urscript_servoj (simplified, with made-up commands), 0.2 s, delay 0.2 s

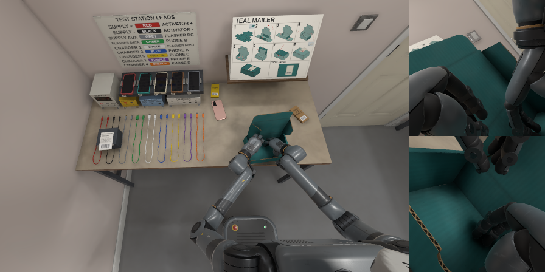R joints 13 12 -33 87 9 -55 13, 574 -63 839, 1 0 -100, 91 42 1, 68, tips 16 4 124, 27 88 125, 6 88 124, -16 88 121. L joints 10 27 -41 94 12 -4 15, 592 20 932, 51 -43 -74, -56 48 -67, 3, tips 16 -38 124, 25 -59 126, 6 -57 126, -13 -55 122. Torso joints 773. Base. Camera 191 300 1940, 41 2 -91, -2 -100 -3
right: servoj([0.2342, 0.2138, -0.5808, 1.5251, 0.1568, -0.9545, 0.2336])
right: rq_move(75)
right: set_thumb([0.016, 0.004, 0.124])
right: set_index([0.027, 0.088, 0.125])
right: set_middle([0.006, 0.088, 0.124])
right: set_ring([-0.016, 0.088, 0.121])
left: servoj([0.1695, 0.4747, -0.7235, 1.6424, 0.2106, -0.0756, 0.2570])
left: rq_move(246)
left: set_thumb([0.016, -0.038, 0.124])
left: set_index([0.025, -0.059, 0.126])
left: set_middle([0.006, -0.057, 0.126])
left: set_ring([-0.013, -0.055, 0.122])
set_torso([0.773])
set_base([0.000, 0.000, 0.0000])

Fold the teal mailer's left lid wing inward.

right: servoj([0.2536, 0.2184, -0.6012, 1.4801, 0.1468, -0.9134, 0.2819])
right: rq_move(79)
right: set_thumb([0.021, 0.005, 0.124])
left: servoj([-0.0568, 0.4947, -0.6983, 1.8671, 0.1088, -0.1200, 0.2293])
left: rq_move(22)
left: set_thumb([0.017, 0.006, 0.123])
left: set_index([0.029, -0.099, 0.125])
left: set_middle([0.006, -0.099, 0.125])
left: set_ring([-0.018, -0.099, 0.121])
set_torso([0.772])
